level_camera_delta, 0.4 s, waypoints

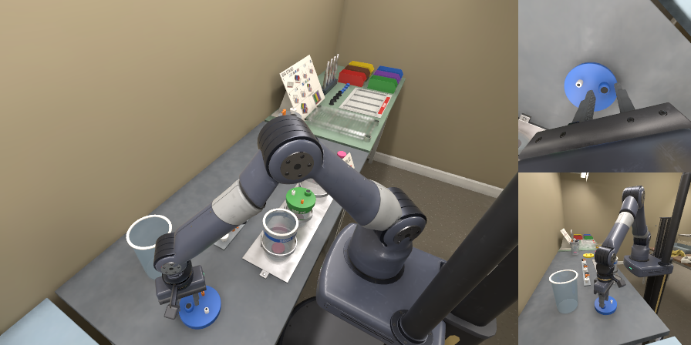R -178 731 346, -1 100 0, -94 -1 -35, 38. Base. Camera 1636, 1 63 78, 100 -2 0

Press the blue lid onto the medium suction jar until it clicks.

R501505502500500500500 B500500500
